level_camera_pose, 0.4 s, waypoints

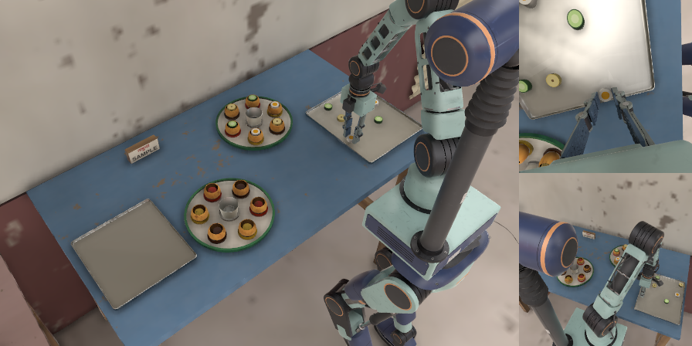R 292 1172 1214, 0 100 0, 62 0 -78, 30. Base. Camera 1217, -1 75 67, 100 1 0
R573793554500600500562500422030 B500500500

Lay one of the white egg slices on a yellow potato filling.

R560781545500600499562499422029
